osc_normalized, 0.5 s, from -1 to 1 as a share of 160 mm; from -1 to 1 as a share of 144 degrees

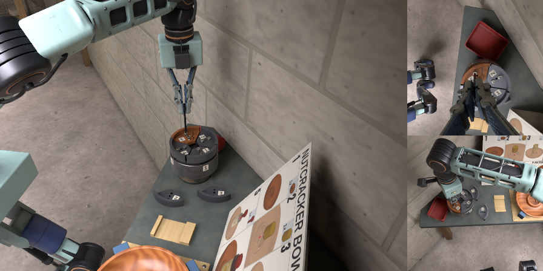R 497 284 200, 0 0 -100, 95 30 0, 4. Base. Camera 670 -415 674, -14 77 -62, 99 16 -1

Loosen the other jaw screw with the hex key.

[-0.008, 0.004, 0.003, 0.001, 0.004, -0.432, 1.00, 0.000, 0.000, 0.000]
